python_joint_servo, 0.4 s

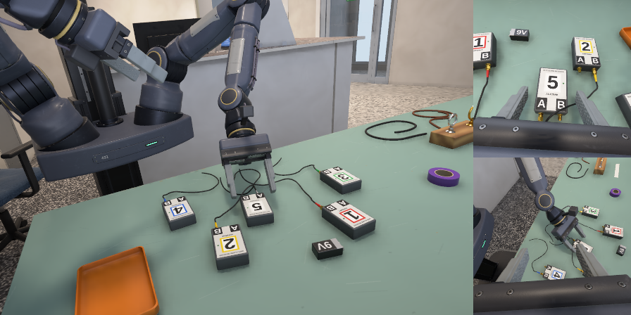R joints -4 35 7 75 26 76 82, 513 -32 308, -15 74 -66, 98 20 0, 74. L joints 22 53 24 107 13 -18 116, 587 124 46, 65 -35 -67, -47 -89 0, 74. Torso joints 502. Camera 1022 -207 362, -76 52 -40, 59 80 -9
right.servo_j([-0.067, 0.616, 0.118, 1.303, 0.451, 1.331, 1.428])
right.gripper.move(0.074)
left.servo_j([0.388, 0.931, 0.414, 1.871, 0.228, -0.319, 2.031])
left.gripper.move(0.074)
torso.move(0.502)

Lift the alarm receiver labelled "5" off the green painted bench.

right.servo_j([-0.067, 0.616, 0.118, 1.304, 0.452, 1.331, 1.428])
left.servo_j([0.403, 1.020, 0.426, 1.813, 0.194, -0.344, 2.019])
